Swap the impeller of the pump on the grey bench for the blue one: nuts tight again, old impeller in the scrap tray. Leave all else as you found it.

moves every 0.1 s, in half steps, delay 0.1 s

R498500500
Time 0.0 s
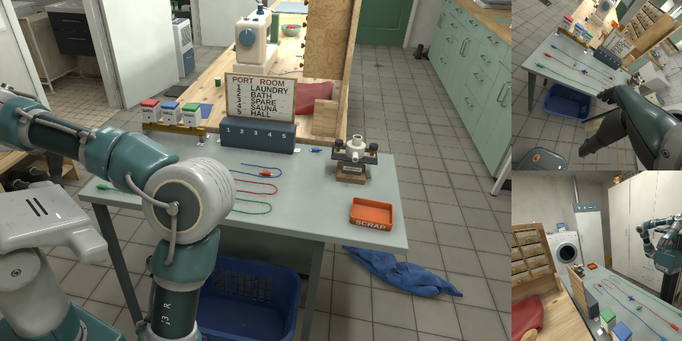C536 R416608387500600501548499588096t515488623i521606624m504606625r487607622l472604602e480575334

R498496500
R498488500e500488500
R497478497e500476500
R497466497e500464500
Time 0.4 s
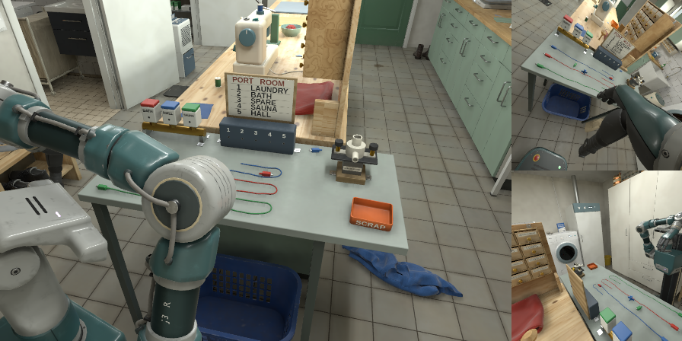C536 R416606387500600501548499588096t515488623i521606624m504606625r487607622l472604602e480573334

R499456498e500460500
R498446500e498456500
R498448500e498456500
R496454499e498456500
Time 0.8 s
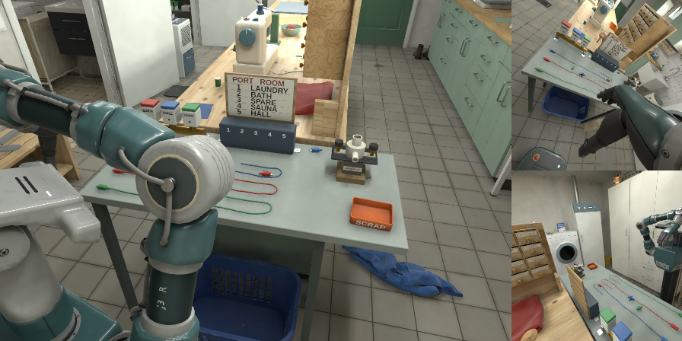C536 R416596387500600501548499588096t515488623i521606624m504606625r487607622l472604602e479564334

R497458497e500456500
R499456498e500456500
R499458498e502458500
R498458500e500458500
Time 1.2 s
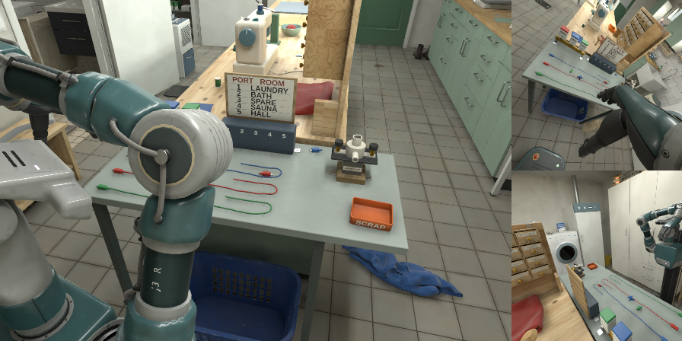C536 R416587387500600501548499588096t515488623i521606624m504606625r487607622l472604602e479555334

R496460499e500458502
R496458499e500456500
R497456497e500456500
R499456498e500456500
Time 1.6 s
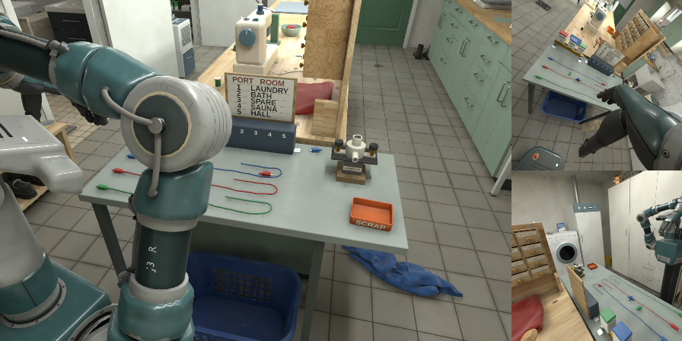C536 R416579387500600501548499588096t515488623i521606624m504606625r487607622l472604602e479548334

R499456498e500456500
R498456500e500456500
R498456500e500456500
R496458499e500456502
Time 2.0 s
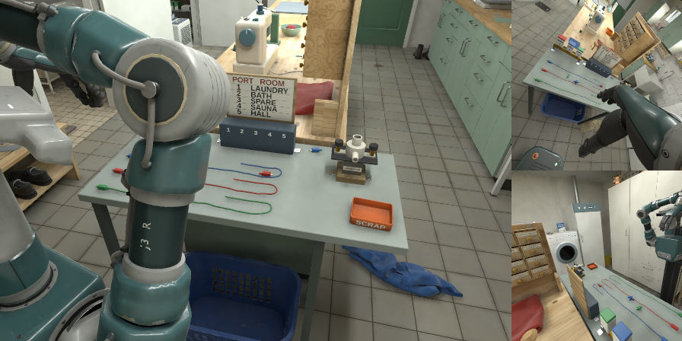C536 R416569387500600501548499588096t515488623i521606624m504606625r487607622l472604602e479537334

R497456497e500456502
R497458497e500456500
R498464500e502458500
R498476500e503466503
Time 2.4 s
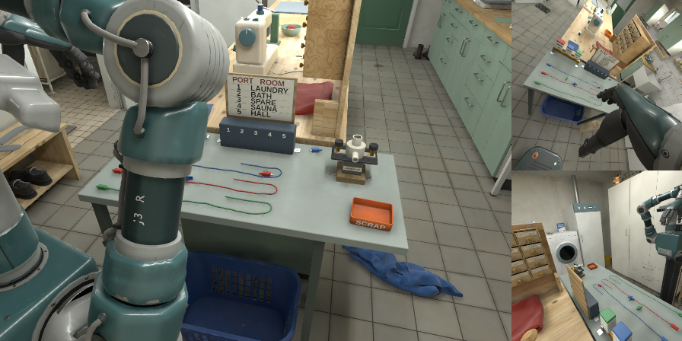C536 R416560387500600501548499588096t515488623i521606624m504606625r487607622l472604602e479528334

Re503482503
hold
hold
hold
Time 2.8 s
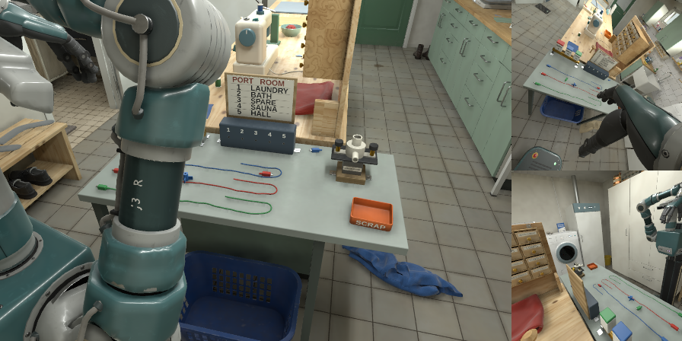C536 R416559387500600501548499588096t515488623i521606624m504606625r487607622l472604602e480526334

hold
B501499501
B508496505
B518492511
B529486519
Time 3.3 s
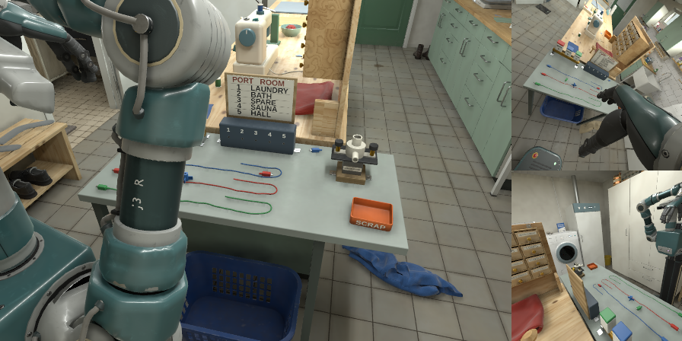C536 R416559387500600501548499588096t515488623i521606624m504606625r487607622l472604602e480526335

B538482525
B547478530
B553476534
B556474536
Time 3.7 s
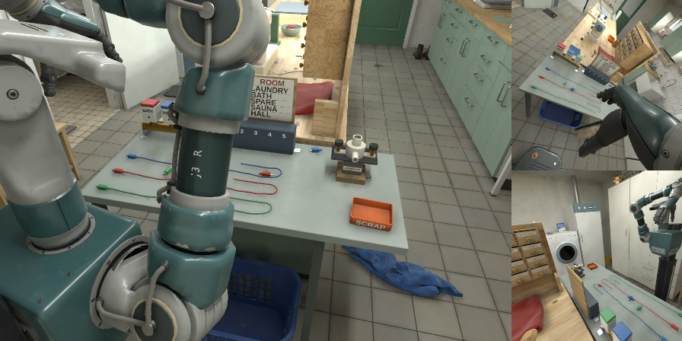C536 R426559400500600501540499592096t515488623i521606624m504606625r487607622l472604602e495526354

B557474537
B557475537
B554476535
B549478532
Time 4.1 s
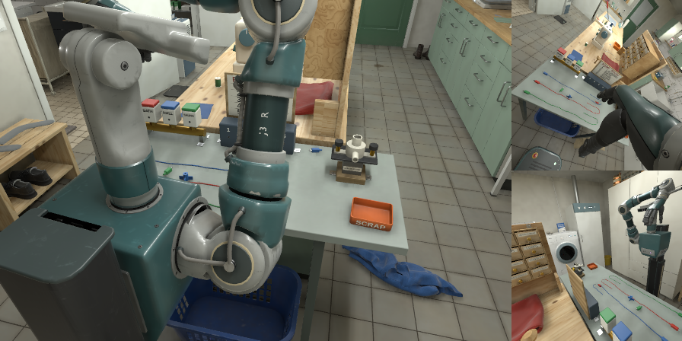C536 R437559417500600501530500595096t515488623i521606624m504606625r487607622l472604602e510526378

B542481527
B533485522
B523489515
B512494509
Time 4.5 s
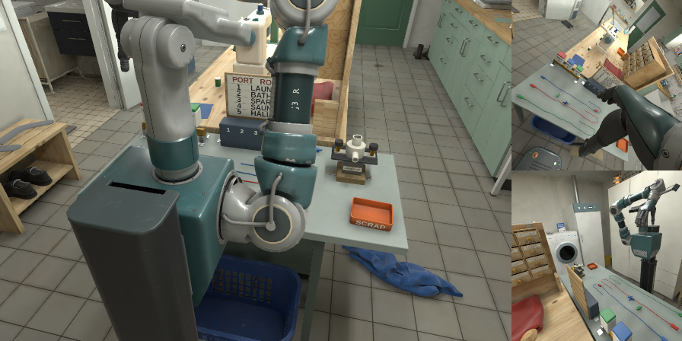C536 R443559428500600500524500597096t515488623i521606624m504606625r487607622l472604602e518525393

hold
hold
hold
hold
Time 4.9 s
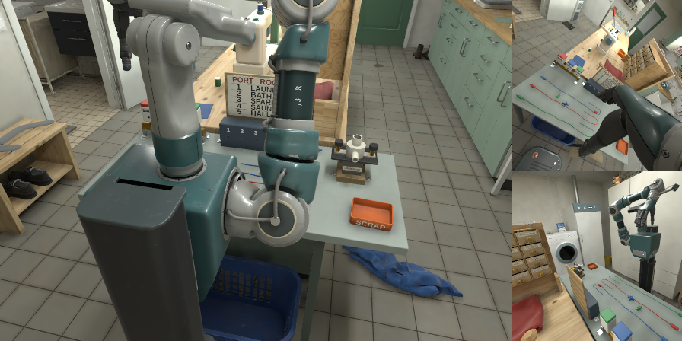C536 R442559427500600501523499597096t515488623i521606624m504606625r487607622l472604602e518525394

hold
hold
hold
hold
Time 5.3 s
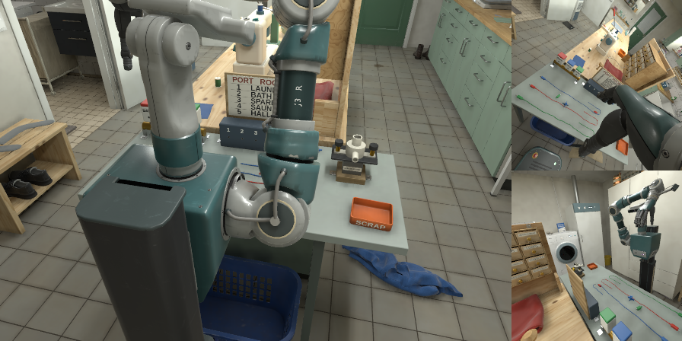C536 R443559428500600501523500597096t515488623i521606624m504606625r487607622l472604602e519526394

hold
Ri499500500m500493500r500499500
R498500500i497500500m500467494r500480501l501492504
Ri495500500m501445473r501448487l503463506
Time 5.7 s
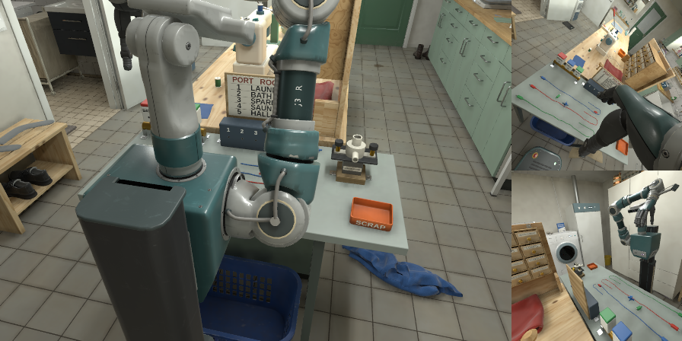C536 R443559428500600501523499597096t515488623i520606624m504594625r487601622l472603603e519526394

Ri495500500m502449457r502438457l507439486
Rm502473461r502459447l506447460
Rm501492478r502486461l505474456
Rm500497492r501499487l501496474
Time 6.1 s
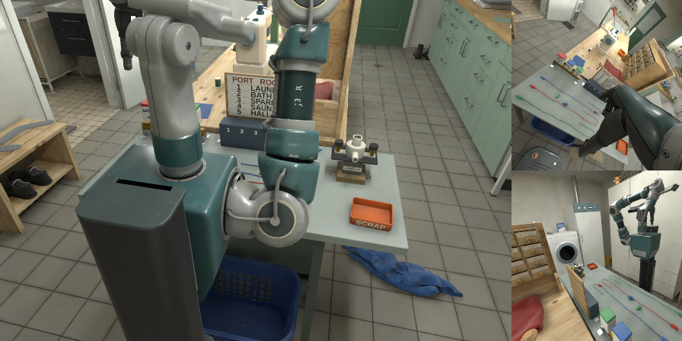C536 R443559428500600501523499597072t515488623i515605624m506544582r489540575l479539579e519526394

Rm500499495r500500498l500500491
Rr500500498
R502502499t500503501i500491502r500500497l500500496
R519510507500504500500t500509502i500486502
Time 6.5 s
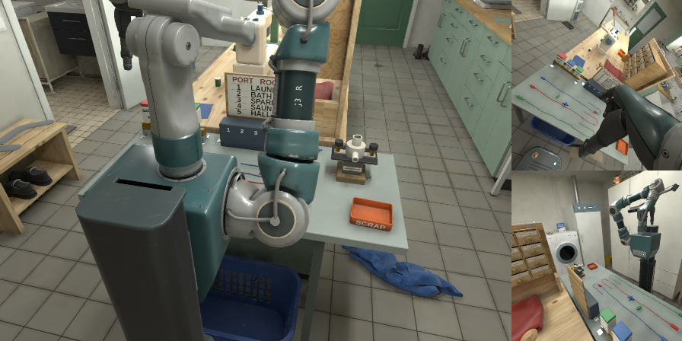C536 R443559428500600501523499597070t515488623i515603624m506543575r490540567l479538562e519526394

R539518515500508500500t500511501i500484501
R564528525500514500500t500512500i500488500
R583536532500518500500t500510500i500489500
R595542535500520500500t500511500i500495500
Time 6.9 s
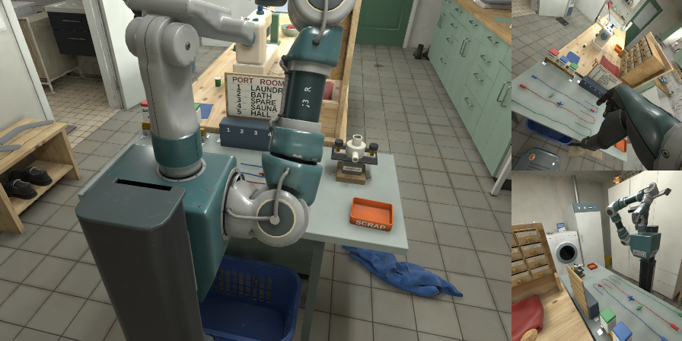C536 R455565433500600500531500595046t515503624i515585626m506543575r490540566l479539560e529528396

R597544535500518500500t500512500i500495500e576524499
R594544537500520498500t500502500m500500499
R592542536500520498500t500507500i501489499m500500498r500501498l500501498
R592544538500520498500t500502500i500499500m500501500r500501500l500501500
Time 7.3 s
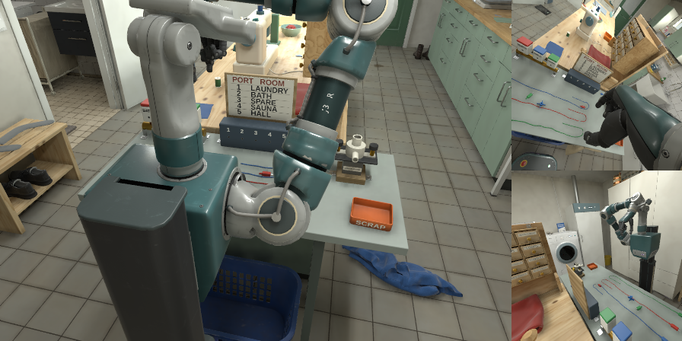C536 R475574441500600500544500590035t515511625i515578625m506543574r490540566l479539559e544534396

R594544539500520500500t500503500
R594544537500520500500m500500501r500500501l500500501e564536490
R594544537500520498500
R594544537500520498500
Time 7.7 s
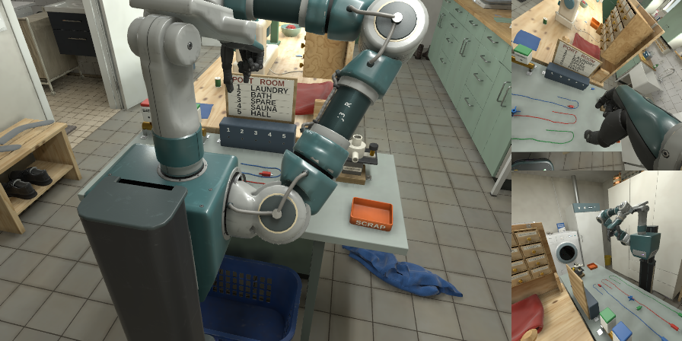C536 R493582448499600500555500584033t515514625i515579626m506544574r490541566l478539560e555540396

R594544539500520498500
R594546539500520500500
R592546536502518500500e549542485
R592546536502518499500e545540484
